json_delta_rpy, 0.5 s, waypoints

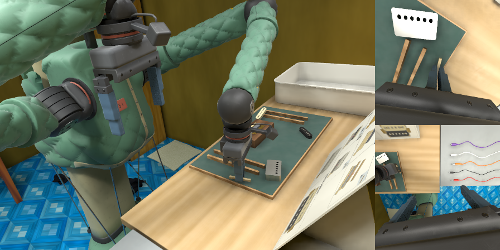R 560 -400 329, 0 0 -100, 0 -100 0, 110. L 645 -153 29, 0 0 -100, 4 -100 0, 5. Camera 866 -745 515, -47 76 -45, 88 46 -13

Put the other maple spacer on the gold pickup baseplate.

{"right": {"position": {"x": -0.5, "y": 0.1, "z": 0.3}, "rotation": {"roll": 0.1, "pitch": 0.0, "yaw": 0.0}}, "left": {"position": {"x": -1.2, "y": 29.7, "z": 59.9}, "rotation": {"roll": 0.9, "pitch": 2.2, "yaw": 9.3}, "grip": 0.00}}
